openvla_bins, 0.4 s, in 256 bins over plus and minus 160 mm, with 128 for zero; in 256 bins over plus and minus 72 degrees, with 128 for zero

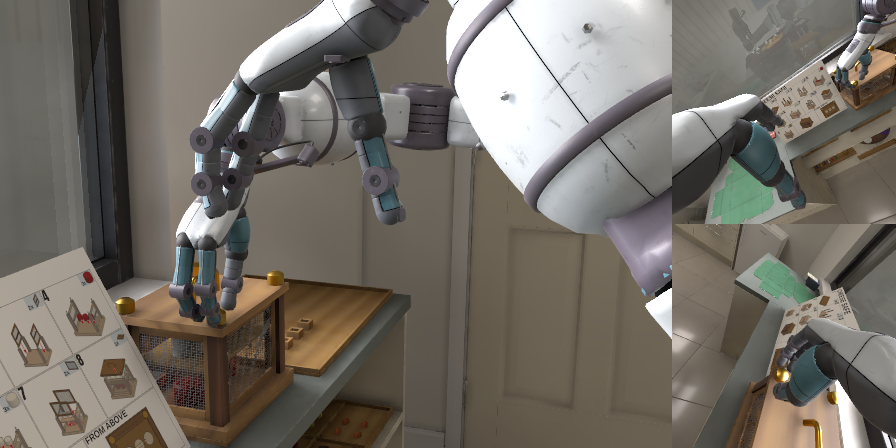R -156 104 1094, 0 96 27, -46 24 -86, 31, tips 21 32 154, 34 84 155, 8 83 154. L -26 -21 678, 0 98 22, 94 8 -32, 119, tips 21 14 152, 30 -130 154, 6 -130 154. Base. Camera 543, 0 -97 -23

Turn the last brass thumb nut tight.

127 129 129 127 64 113 63 129 130 128 128 126 128 128 128 128 128 128 128 128 128 128 255 128 128 128 128 128 128 128 128 128 128 128 128
